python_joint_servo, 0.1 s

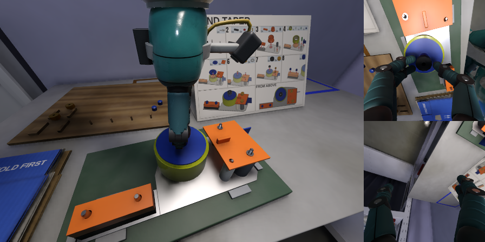R joints 96 86 -66 141 93 -91 8, 344 -250 275, 32 -12 -94, 35 94 0, 126, tips 0 -75 146, 12 74 147, -12 74 147. L joints 81 53 -75 130 -98 86 -58, 312 112 116, 1 1 -100, -88 -47 -1, 35, tips 0 26 145, 12 -26 147, -12 -25 147. Torso joints 487. Base. Head 28 40. Camera 183 40 254, 68 36 -64, 47 -88 0
right.servo_j([1.675, 1.497, -1.157, 2.461, 1.617, -1.585, 0.136])
right.gripper.move(0.126)
right.move_thumb(0.000, -0.075, 0.146)
right.move_index(0.012, 0.074, 0.147)
right.move_middle(-0.012, 0.074, 0.147)
left.servo_j([1.412, 0.929, -1.309, 2.267, -1.705, 1.499, -1.017])
left.gripper.move(0.035)
left.move_thumb(0.000, 0.026, 0.145)
left.move_index(0.012, -0.026, 0.147)
left.move_middle(-0.012, -0.025, 0.147)
torso.move(0.487)
base.move(0.000, 0.000, 0.000)
head.move(0.487, 0.697)

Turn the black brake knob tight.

left.servo_j([1.389, 0.916, -1.281, 2.258, -1.706, 1.527, -0.535])
left.move_index(0.012, -0.025, 0.147)
head.move(0.487, 0.696)
